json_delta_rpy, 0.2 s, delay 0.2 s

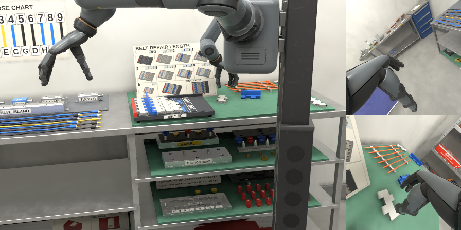R 170 -565 95, 2 -2 -100, -84 -55 0, 46, tips 17 16 124, 26 79 125, 6 79 125, -16 80 121. L 542 404 352, 0 0 -100, -92 -39 0, 96, tips 17 13 122, 29 -106 123, 6 -107 125, -18 -107 121. Base. Camera 38 1457 598, 19 -93 -31, -98 -18 -3

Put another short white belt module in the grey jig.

{"right": {"position": {"x": 1.8, "y": -2.0, "z": -0.2}, "rotation": {"roll": -0.1, "pitch": 0.0, "yaw": -8.0}, "grip": 0.51}}
